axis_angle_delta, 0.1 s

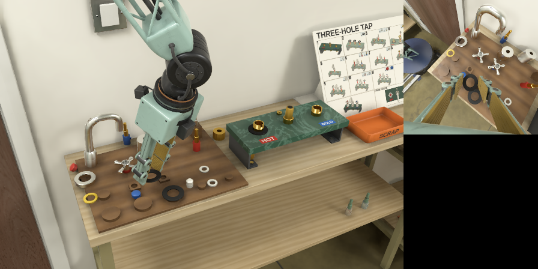R 796 168 85, -19 29 -94, 87 50 -2, 49. Camera 588 -576 720, 35 74 -57, 91 -42 1

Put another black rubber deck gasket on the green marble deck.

position: 5.3 0.5 1.0; rotation: 0.36 0.04 -0.93 9.7; gripper: 4.6
